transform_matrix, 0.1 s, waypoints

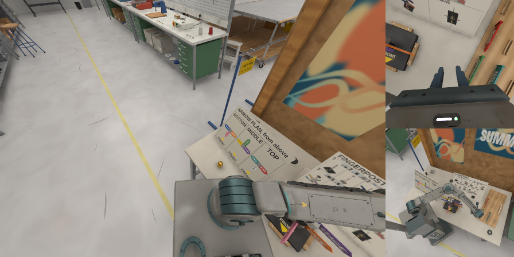R -245 -524 148, 35 -20 -91, -51 -86 -1, 30. Base. Camera -3 146 834, 60 -3 -80, -6 -100 0
matrix: 0.783 -0.513 0.351 -0.245 -0.472 -0.858 -0.201 -0.524 0.404 -0.008 -0.915 0.148; gripper: 0.030
base: 0.000 0.000 0.000

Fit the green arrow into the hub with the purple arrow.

matrix: 0.454 -0.868 0.200 -0.315 -0.794 -0.496 -0.352 -0.569 0.404 0.001 -0.915 0.104
base: 0.000 0.000 0.001
